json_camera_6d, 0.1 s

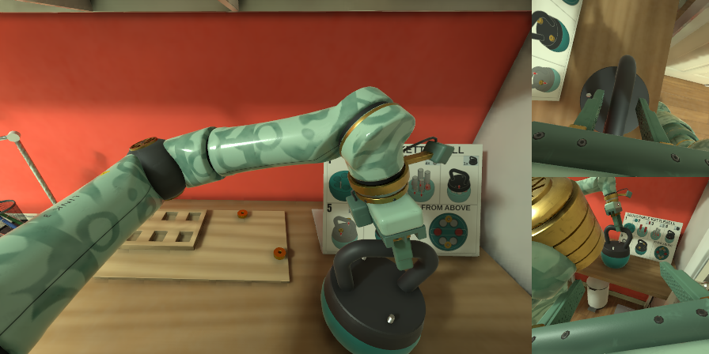R 322 301 -73, -23 -33 91, 89 -45 6, 110. L 202 109 354, 42 78 47, -2 52 -85, 48. Base. Head 22 31. Camera 502, 0 -86 -52
{"right": {"position": [0.322, 0.301, -0.073], "rotation": [-0.391, -0.829, -0.400, 0.891, -0.449, 0.059], "gripper": 0.110}, "left": {"position": [0.202, 0.109, 0.354], "rotation": [0.908, -0.350, -0.231, -0.017, 0.519, -0.854], "gripper": 0.048}, "base": [0.000, 0.000, 0.000], "head": [0.381, 0.544]}

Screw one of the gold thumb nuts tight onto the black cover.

{"right": {"position": [0.322, 0.301, -0.073], "rotation": [-0.392, -0.829, -0.400, 0.891, -0.450, 0.059], "gripper": 0.110}, "left": {"position": [0.194, 0.074, 0.345], "rotation": [0.908, -0.369, -0.200, 0.023, 0.519, -0.854], "gripper": 0.048}, "base": [0.000, 0.000, 0.000], "head": [0.380, 0.545]}
